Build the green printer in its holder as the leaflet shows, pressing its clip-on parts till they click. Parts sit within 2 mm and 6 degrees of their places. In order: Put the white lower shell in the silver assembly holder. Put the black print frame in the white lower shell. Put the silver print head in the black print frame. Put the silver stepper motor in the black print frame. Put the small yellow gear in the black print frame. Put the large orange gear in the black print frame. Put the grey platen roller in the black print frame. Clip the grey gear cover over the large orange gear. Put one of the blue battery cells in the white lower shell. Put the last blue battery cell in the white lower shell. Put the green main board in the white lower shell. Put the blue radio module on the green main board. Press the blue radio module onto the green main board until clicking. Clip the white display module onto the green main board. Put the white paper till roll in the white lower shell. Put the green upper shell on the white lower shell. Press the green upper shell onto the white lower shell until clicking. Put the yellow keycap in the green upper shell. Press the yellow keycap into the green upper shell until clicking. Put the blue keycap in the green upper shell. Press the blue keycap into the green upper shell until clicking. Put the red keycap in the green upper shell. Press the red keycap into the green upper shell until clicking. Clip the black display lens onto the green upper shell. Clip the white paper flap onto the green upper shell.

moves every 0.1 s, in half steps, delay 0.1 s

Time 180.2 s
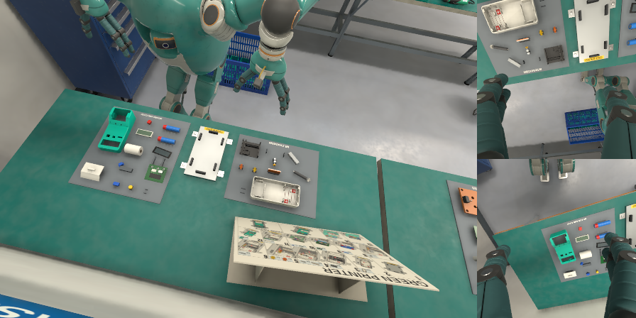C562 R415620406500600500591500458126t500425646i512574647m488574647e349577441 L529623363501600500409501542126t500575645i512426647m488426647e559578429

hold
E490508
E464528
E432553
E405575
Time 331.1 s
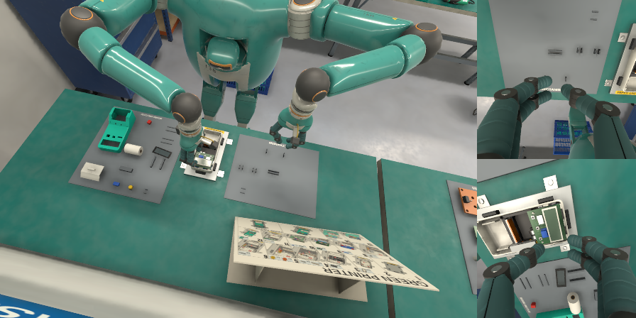C562 R479668339499600500459500409038t500471645i512527647m488527647e417592379 L551648343500600500402500519012t500515646i512486647m488486647e618584375

R416494519502568502500t500496500
R414498518502568502500
R412502518504570501500
R412506520505570503500e447488541
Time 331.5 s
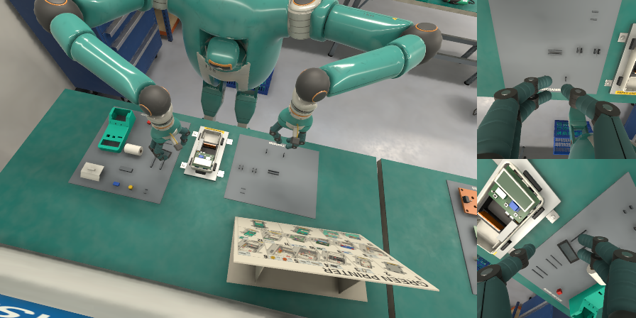C562 R460667343500600503419501441059t500461645i512538646m488538646e403590387 L551648343500600500402500519012t500515646i512486647m488486647e618584375

R414508520505568503500e452488543
R416510517505568503500e453496542
R416516517505566503500e457500541
R424516516505560503500
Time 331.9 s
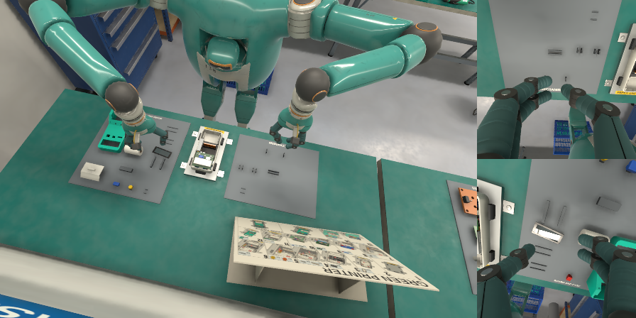C562 R441669348500600506400501491059t500461645i512538646m488538646e391588397 L551648343500600500402500519012t500515646i512486647m488486647e618584375

R435514513503554504500
R451514510503540504500
R467510507502528502500
R482506504500514502500
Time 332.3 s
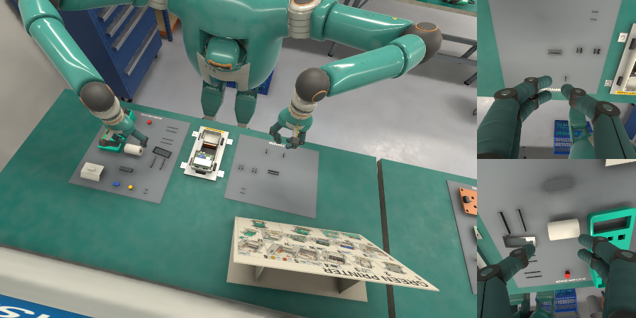C562 R426672351501600508405499531059t500461645i512538646m488538646e384589404 L551648343500600500402500519012t500515646i512486647m488486647e618584375

hold
hold
hold
R502518502
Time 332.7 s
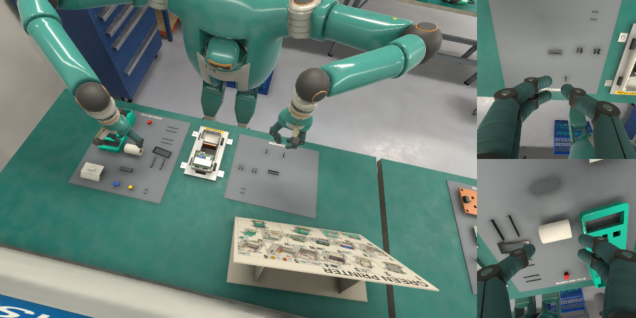C562 R424673351501600508407498537059t500461645i512538646m488538646e383589405 L551648343500600500402500519012t500515646i512486647m488486647e618584375

R500538502
R500540500
R500528500t500504500i500496500m500496500
R500514500t500507500i500493500m500493500
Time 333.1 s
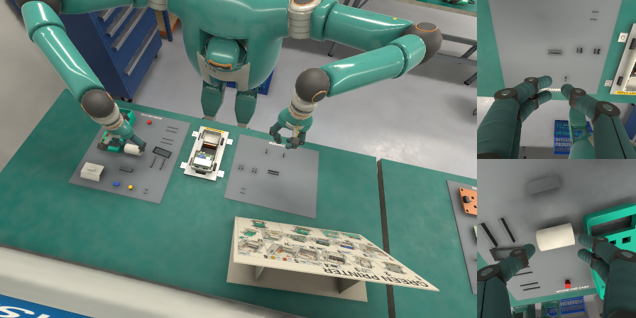C562 R424679351501600508407498537059t500461645i512538646m488538646e383592404 L551648343500600500402500519012t500515646i512486647m488486647e618584375

R500506500t500504500i500497500m500497500
Rt500502500i500498500m500498500
Rm500495500
hold
Rm500495500
